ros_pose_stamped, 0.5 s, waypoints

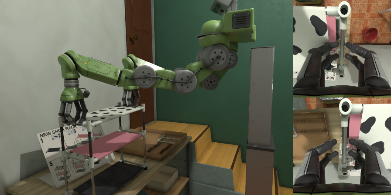R 558 126 1157, 1 1 -100, 5 100 1, 29, tips 19 -20 146, 18 25 147, -18 25 147, -18 -20 146. L 580 550 1156, 1 0 -100, 5 100 0, 15, tips 18 15 145, 18 -15 145, -18 -16 145, -18 15 145. Base. Camera -104 1192 1373, 46 -88 -14, -89 -46 -3
right_pose: {position: {x: 0.5584, y: 0.1261, z: 1.1565}, orientation: {x: 0.023, y: 1.000, z: 0.006, w: 0.003}}
right_gripper: {position: 0.0290}
right_thumb: {thumb_x: 0.0186, thumb_y: -0.0200, thumb_z: 0.1464}
right_index: {index_x: 0.0184, index_y: 0.0251, index_z: 0.1469}
right_middle: {middle_x: -0.0184, middle_y: 0.0250, middle_z: 0.1473}
right_ring: {ring_x: -0.0184, ring_y: -0.0196, ring_z: 0.1462}
left_pose: {position: {x: 0.5796, y: 0.5502, z: 1.1561}, orientation: {x: 0.023, y: 1.000, z: 0.001, w: 0.003}}
left_gripper: {position: 0.0145}
left_thumb: {thumb_x: 0.0182, thumb_y: 0.0152, thumb_z: 0.1448}
left_index: {index_x: 0.0184, index_y: -0.0154, index_z: 0.1451}
left_middle: {middle_x: -0.0184, middle_y: -0.0159, middle_z: 0.1445}
left_ring: {ring_x: -0.0184, ring_y: 0.0152, ring_z: 0.1452}
base: {forward: 0.0000, left: 0.0000, turn_left: 0.000}

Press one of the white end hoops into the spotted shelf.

right_pose: {position: {x: 0.5577, y: 0.1279, z: 1.1891}, orientation: {x: 0.023, y: 1.000, z: 0.006, w: 0.002}}
right_gripper: {position: 0.0259}
right_thumb: {thumb_x: 0.0186, thumb_y: -0.0201, thumb_z: 0.1464}
right_index: {index_x: 0.0184, index_y: 0.0205, index_z: 0.1467}
right_middle: {middle_x: -0.0184, middle_y: 0.0202, middle_z: 0.1462}
right_ring: {ring_x: -0.0184, ring_y: -0.0200, ring_z: 0.1458}
left_pose: {position: {x: 0.5802, y: 0.5497, z: 1.1878}, orientation: {x: 0.023, y: 1.000, z: 0.001, w: 0.003}}
left_gripper: {position: 0.0202}
left_thumb: {thumb_x: 0.0182, thumb_y: 0.0182, thumb_z: 0.1458}
left_index: {index_x: 0.0184, index_y: -0.0191, index_z: 0.1460}
left_middle: {middle_x: -0.0184, middle_y: -0.0192, middle_z: 0.1463}
left_ring: {ring_x: -0.0184, ring_y: 0.0193, ring_z: 0.1462}
